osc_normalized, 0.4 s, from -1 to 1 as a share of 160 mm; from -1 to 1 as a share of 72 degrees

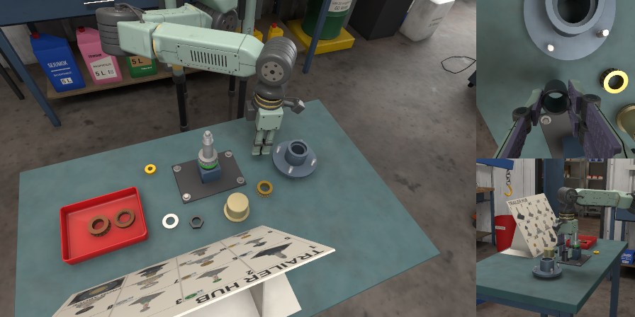R 663 74 75, 0 0 -100, 100 -2 0, 31. Base. Camera 1107 -88 642, -57 14 -81, 15 99 7

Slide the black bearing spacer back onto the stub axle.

[0.054, -0.174, 0.524, 0.000, 0.000, 0.000, 0.66, 0.000, 0.000, 0.000]
